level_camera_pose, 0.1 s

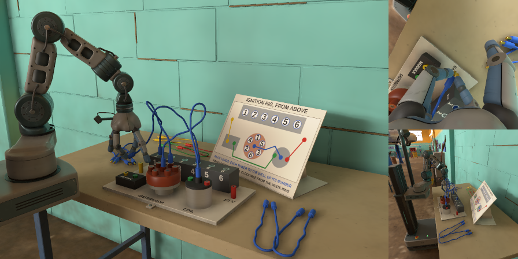R -250 449 1300, 0 100 0, 63 0 78, 8, tips 0 -12 157, 98 0 156, 0 14 158, -97 0 156. Base. Camera 529, -1 27 96, 100 2 0
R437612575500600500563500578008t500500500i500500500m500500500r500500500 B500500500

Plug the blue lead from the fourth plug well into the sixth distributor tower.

R438611574503600497563500577000t500513493i499500501m500479488
